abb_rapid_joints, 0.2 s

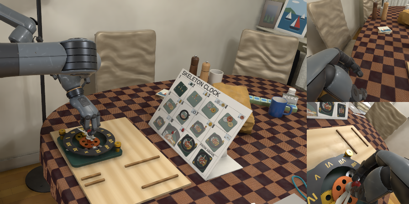R joints 89 54 -101 106 -109 95 -32, 473 -184 92, 1 -1 -100, 22 -98 2, 9, tips 16 34 123, 25 60 124, 6 60 125, -13 41 60. L joints 75 94 -83 131 -127 46 -65, 497 168 175, 18 -51 -84, -87 -48 10, 13, tips 16 -26 123, 25 -67 125, 6 -43 74, -13 -40 67. Torso joints 619. Base. Camera -12 -1092 736, 59 68 -44, 79 -61 11
T_ROB_R: MoveAbsJ [88.6,54.5,-100.6,105.7,-109.1,95.0,-31.6], vmax, fine, tool0;
T_ROB_R: g_MoveTo 8.8;
T_ROB_R: Set_thumb [16.0,34.3,123.4];
T_ROB_R: Set_index [24.6,59.6,124.3];
T_ROB_R: Set_middle [5.6,59.6,125.0];
T_ROB_R: Set_ring [-13.3,40.5,60.1];
T_ROB_L: MoveAbsJ [74.9,93.6,-82.6,130.8,-127.1,46.3,-64.6], vmax, fine, tool0;
T_ROB_L: g_MoveTo 12.9;
T_ROB_L: Set_thumb [16.3,-25.6,123.4];
T_ROB_L: Set_index [25.3,-66.9,125.0];
T_ROB_L: Set_middle [5.6,-43.3,74.4];
T_ROB_L: Set_ring [-13.1,-40.3,66.7];
Set_torso [619.5];
Set_base [0.0,0.0,0.0];

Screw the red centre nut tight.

T_ROB_R: MoveAbsJ [84.6,50.7,-96.6,94.0,-97.4,102.0,-15.1], vmax, fine, tool0;
T_ROB_R: g_MoveTo 0.0;
T_ROB_R: Set_thumb [18.4,46.3,120.2];
T_ROB_R: Set_index [24.7,54.9,122.9];
T_ROB_R: Set_middle [5.6,52.4,121.9];
T_ROB_R: Set_ring [-13.2,41.5,57.8];
T_ROB_L: MoveAbsJ [74.9,93.6,-82.6,130.9,-127.1,46.2,-64.6], vmax, fine, tool0;
T_ROB_L: g_MoveTo 13.5;
T_ROB_L: Set_thumb [16.4,-25.5,123.5];
T_ROB_L: Set_index [24.7,-67.0,125.0];
T_ROB_L: Set_middle [5.6,-43.3,74.5];
T_ROB_L: Set_ring [-13.1,-40.3,66.8];
